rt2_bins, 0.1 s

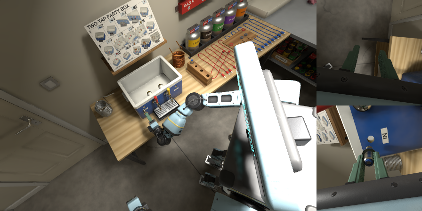R 616 -54 168, 86 -51 1, 1 0 -100, 20. L 405 410 307, 48 10 -87, 74 -58 34, 41. Base. Camera 234 216 1079, 33 -35 -87, -89 -44 -16

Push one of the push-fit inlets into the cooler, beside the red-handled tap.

0 123 122 125 127 127 133 255 128 128 128 128 128 128 161 128 128 128
